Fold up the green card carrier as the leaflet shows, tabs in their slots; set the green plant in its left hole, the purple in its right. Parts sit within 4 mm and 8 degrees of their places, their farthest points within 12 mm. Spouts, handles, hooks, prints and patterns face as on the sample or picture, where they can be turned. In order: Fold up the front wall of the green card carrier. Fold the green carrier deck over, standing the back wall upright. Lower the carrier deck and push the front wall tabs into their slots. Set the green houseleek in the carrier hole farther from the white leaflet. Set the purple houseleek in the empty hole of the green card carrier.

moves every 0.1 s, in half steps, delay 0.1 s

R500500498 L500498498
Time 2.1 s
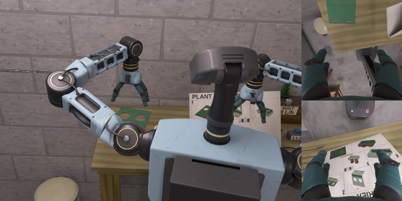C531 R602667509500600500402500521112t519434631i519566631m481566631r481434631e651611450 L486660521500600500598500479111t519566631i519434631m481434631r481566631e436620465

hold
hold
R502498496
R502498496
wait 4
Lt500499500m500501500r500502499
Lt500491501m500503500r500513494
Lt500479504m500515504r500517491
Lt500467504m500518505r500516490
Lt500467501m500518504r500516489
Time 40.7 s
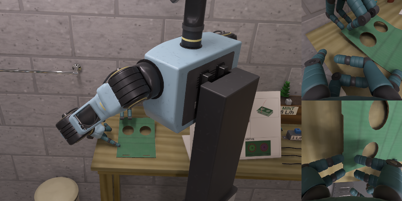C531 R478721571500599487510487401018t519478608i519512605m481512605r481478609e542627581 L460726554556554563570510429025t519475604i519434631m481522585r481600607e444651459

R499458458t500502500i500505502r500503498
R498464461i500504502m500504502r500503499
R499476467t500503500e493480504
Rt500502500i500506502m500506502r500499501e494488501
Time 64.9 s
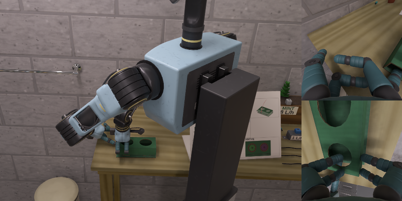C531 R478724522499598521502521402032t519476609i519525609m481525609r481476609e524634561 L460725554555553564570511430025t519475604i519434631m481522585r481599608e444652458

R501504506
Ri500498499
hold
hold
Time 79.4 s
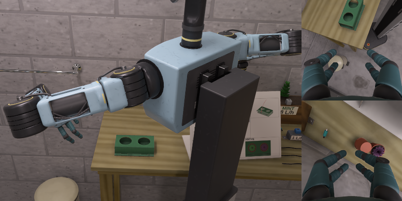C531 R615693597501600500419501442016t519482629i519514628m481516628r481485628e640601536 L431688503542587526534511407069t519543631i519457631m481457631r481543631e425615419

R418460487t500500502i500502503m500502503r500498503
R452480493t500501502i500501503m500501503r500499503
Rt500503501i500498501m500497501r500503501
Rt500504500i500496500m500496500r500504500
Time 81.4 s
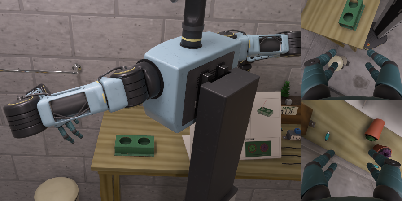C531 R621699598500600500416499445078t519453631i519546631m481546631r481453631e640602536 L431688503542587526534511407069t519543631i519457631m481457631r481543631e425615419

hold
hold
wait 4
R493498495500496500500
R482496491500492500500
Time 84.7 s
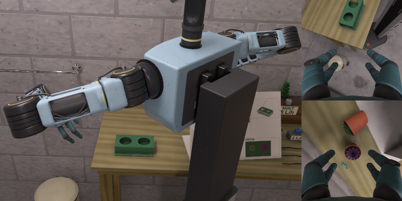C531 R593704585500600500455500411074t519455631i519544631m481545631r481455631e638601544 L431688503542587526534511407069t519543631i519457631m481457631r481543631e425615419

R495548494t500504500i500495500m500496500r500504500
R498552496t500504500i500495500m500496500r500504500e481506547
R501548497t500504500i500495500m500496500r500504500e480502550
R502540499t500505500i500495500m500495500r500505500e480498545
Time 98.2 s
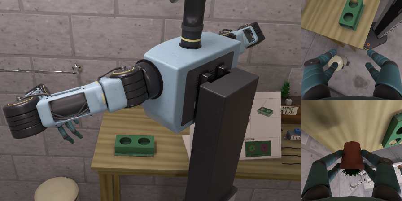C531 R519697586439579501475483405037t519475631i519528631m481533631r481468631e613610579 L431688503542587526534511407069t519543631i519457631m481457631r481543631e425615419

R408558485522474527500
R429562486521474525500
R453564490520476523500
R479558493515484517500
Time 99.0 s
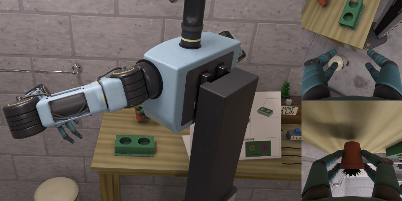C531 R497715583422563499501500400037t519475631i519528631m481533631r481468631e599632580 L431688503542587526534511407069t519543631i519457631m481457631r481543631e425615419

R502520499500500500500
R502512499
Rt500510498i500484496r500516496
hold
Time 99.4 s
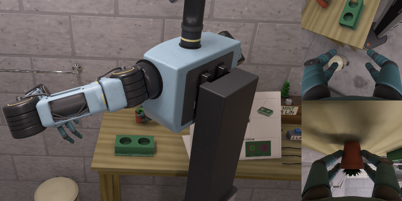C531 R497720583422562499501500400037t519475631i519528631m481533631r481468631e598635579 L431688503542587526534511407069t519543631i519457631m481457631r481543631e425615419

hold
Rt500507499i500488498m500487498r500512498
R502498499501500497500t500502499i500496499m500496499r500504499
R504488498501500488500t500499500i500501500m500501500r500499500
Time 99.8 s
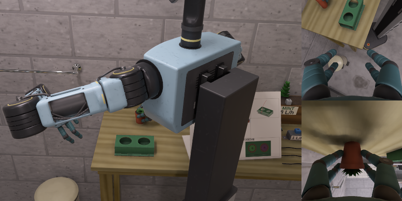C531 R497720583422563499501500400038t519474631i519528631m481533631r481468631e598636579 L431688503542587526534511407069t519543631i519457631m481457631r481543631e425615419

R508474498500500478500t500497500i500503500m500503500r500497500e483450533
R508462498499500467500t500495500i500505500m500505500r500495500
R506460499499500458500t500480500i500518500m500517500r500483500
R504462498501500453500t500481500i500518500m500514500r500486500
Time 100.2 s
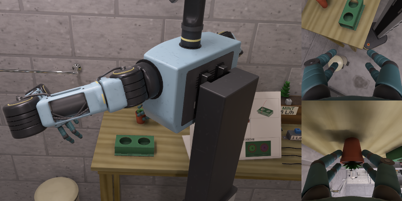C531 R498716583430572499501500400047t519469631i519532631m481538631r481464631e596629583 L431688503542587526534511407069t519543631i519457631m481457631r481543631e425615419

R501466497502500450500t500487500i500512500m500507500r500492500
R498468496499500449500t500496500
R496470495499498449500
R494472496499498449500m500499500
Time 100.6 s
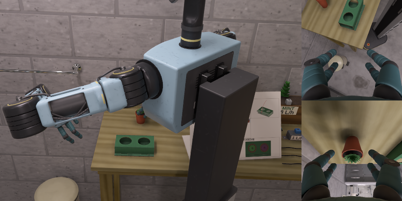C531 R499711583453588500500500400078t519453631i519547631m481548631r481453631e588620589 L431688503542587526534511407069t519543631i519457631m481457631r481543631e425615419

R492472497499498449500
R490474498501500448500
R487476497499500449500
R487480497500500455500
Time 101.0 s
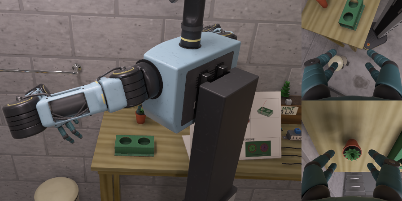C531 R498707583480598500501500400078t519453631i519547631m481548631r481453631e577616591 L431688503542587526534511407069t519543631i519457631m481457631r481543631e425615419

R489484496500500464500
R494488496
hold
hold
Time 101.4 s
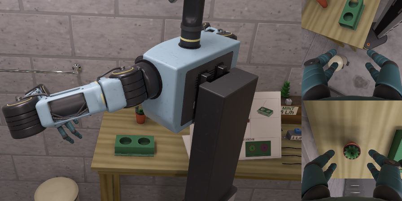C531 R496705583499600500501500400078t519453631i519547631m481548631r481453631e565615591 L431689503542587526534511407069t519543631i519457631m481457631r481543631e425615419

hold
hold
hold
hold
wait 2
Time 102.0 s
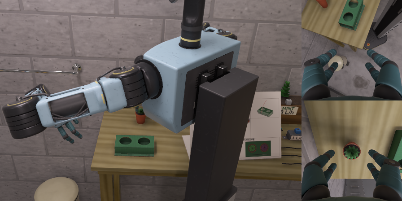C531 R496705583499600500501500400078t519453631i519547631m481548631r481453631e565615591 L431688503542587526534511407069t519543631i519457631m481457631r481543631e425615419

R503500501
hold
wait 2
R504514500t500504500i500496500m500495500r500506500
R506528499
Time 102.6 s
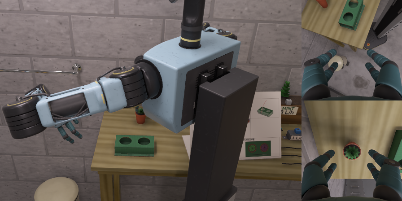C531 R496705583499600500501500400078t519453631i519547631m481548631r481453631e565615591 L431688503542587526534511407069t519543631i519457631m481457631r481543631e425615419

R508546498t500504500m500495500r500506500
R505552497t500505500i500496500m500495500r500506500
R504548498500500500500i500496500m500495500r500505500
R502538499t500505500i500496500m500495500r500505500e481514494
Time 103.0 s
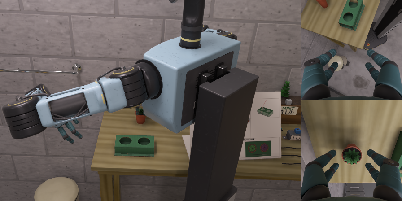C531 R497711583500600500501500400069t519458631i519543631m481542631r481459631e563618590 L431688503542587526534511407069t519543631i519457631m481457631r481543631e425615419

R504522498t500505500i500496500m500495500r500505500
Rt500505500i500496500m500495500r500505500
R502502499t500505500i500496500m500495500r500505500
Rt500505500i500495500m500495500r500505500
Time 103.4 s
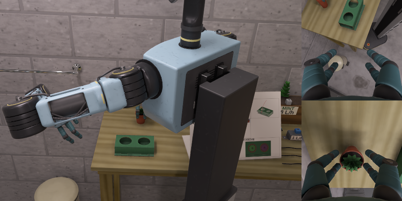C531 R497716583500600500501500400058t519464631i519538631m481536631r481465631e561620589 L431688503542587526534511407069t519543631i519457631m481457631r481543631e425615419

Rt500505500i500495500m500495500r500505500
Rt500505500i500495500m500495500r500505500
Rt500505500i500495500m500499500r500500501
Rt500505500i500495500m500501500r500499500
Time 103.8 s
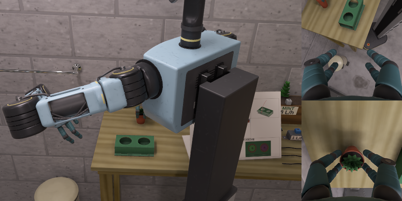C531 R497717583500600500501500400047t519470631i519533632m481532631r481469631e561620589 L431688503542587526534511407069t519543631i519457631m481457631r481543631e425615419

Rt500500499i500494500
Rt500502499i500497499m500497499r500503499
Rt500506499i500493499m500491499r500508499
Rt500510498i500489497m500487498r500513498
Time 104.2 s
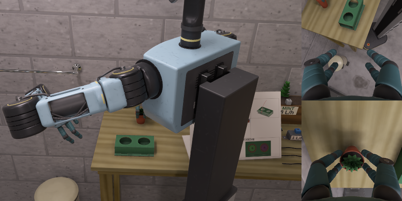C531 R497717583500600500501500400043t519471631i519530632m481533631r481469631e561620589 L431688503542587526534511407069t519543631i519457631m481457631r481543631e425615419

Rt500510498i500486497m500486498r500514497
hold
hold
R503488496
R502476495
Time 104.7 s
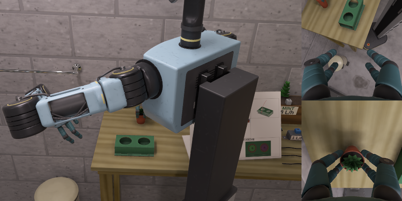C531 R497717583500600500501500400040t519473631i519529631m481531631r481471631e561620589 L431688503542587526534511407069t519543631i519457631m481457631r481543631e425615419

R500460491
R496452482
R490442461
R481438434
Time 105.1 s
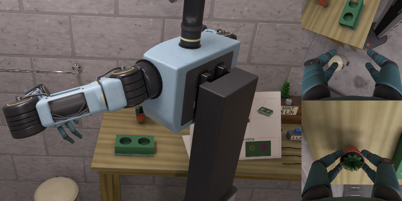C531 R497712582499600500501500400040t519473631i519529631m481531631r481471631e563618590 L431688503542587526534511407069t519543631i519457631m481457631r481543631e425615419

R474444406
R468458389
R465476379
R464488377e424506477
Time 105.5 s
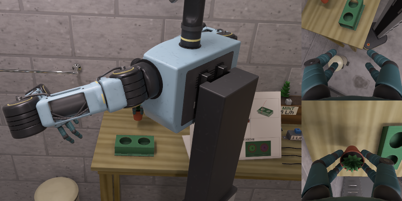C531 R492702568499600500501500400040t519473631i519529631m481531631r481471631e559615590 L431688503542587526534511407069t519543631i519457631m481457631r481543631e425615419

R465498379e421514470
R466502381e420518464
R468506384e424524459
R471508392e430524457
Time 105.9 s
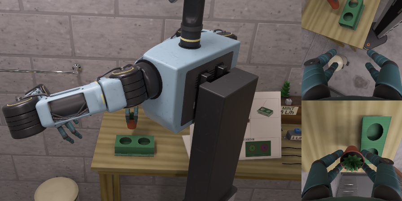C531 R486701548500600500501500400040t519473631i519529631m481531631r481471631e546617586 L431688503542587526534511407069t519543631i519457631m481457631r481543631e425615419

R478506415
R486504440
R493502468
hold
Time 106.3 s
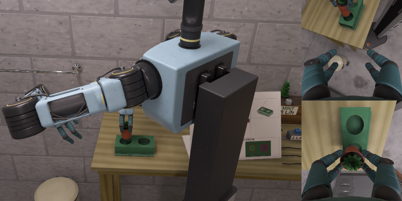C531 R481703532500600500501500400040t519473631i519529631m481531631r481471631e536620579 L431689503542587526534511407069t519543631i519457631m481457631r481543631e425615419

hold
hold
hold
hold
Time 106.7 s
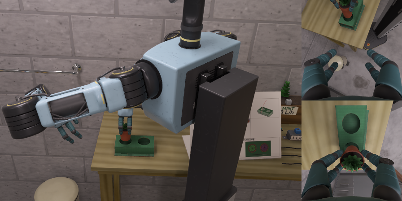C531 R481703531500600500501500400040t519473631i519529631m481531631r481471631e535621578 L431688503542587526534511407069t519543631i519457631m481457631r481543631e425615419

hold
R503508501
R503520501
R504532500
R504540500
R504542500
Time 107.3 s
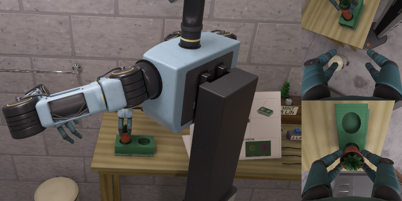C531 R481706531500600500501500400040t519473631i519529631m481531631r481471631e535622578 L431688503542587526534511407069t519543631i519457631m481457631r481543631e425615419

R502542499
R504534498
R504526500
R504518500
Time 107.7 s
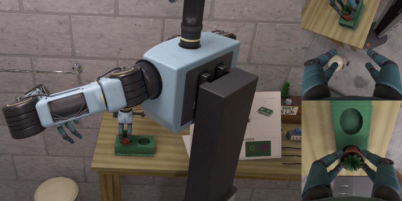C531 R481713531500600500501500400040t519473631i519529631m481531631r481471631e534626576 L431688503542587526534511407069t519543631i519457631m481457631r481543631e425615419

R503514501
R502508499
R502504499
hold
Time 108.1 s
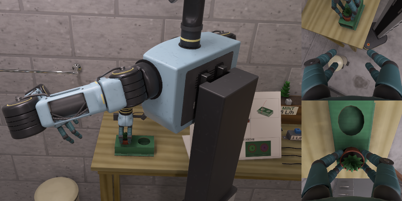C531 R481716531500600500501500400040t519473631i519529631m481531631r481471631e534628575 L431688503542587526534511407069t519543631i519457631m481457631r481543631e425615419

hold
R503498501t499506499i500490498m500490498r500509498
R503494501t500502500i500497500m500496500r500503500
R503486501t500499500i500501500m500501500r500499500
R503474501t500497500i500503500m500503500r500497500
R504456500t500495500i500505500m500505500r500495500
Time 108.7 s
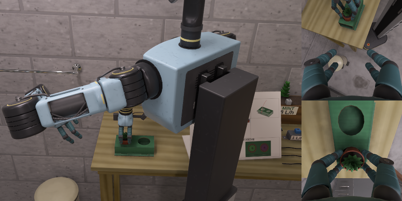C531 R481715531500600500501500400042t519472631i519530632m481532631r481470631e534627575 L431689503542587526534511407069t519543631i519457631m481457631r481543631e425615419

R506440504t500481499i500517499m500517499r500483499
R518434527t500482500m500515500r500484500
R530440557500502500500t500488500i500511500m500509500r500489500e541452542
R548456588i500504500e568456551
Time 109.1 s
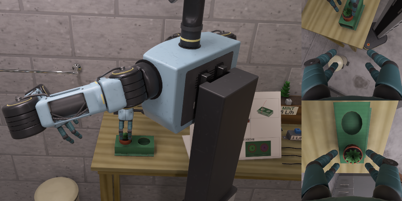C531 R481707532499600500501500400070t519457631i519543631m481545631r481458631e536623578 L431688503542587526534511407069t519543631i519457631m481457631r481543631e425615419

R560470609499504498500e586460553
R568480620
R572486623
R576490619502502499500
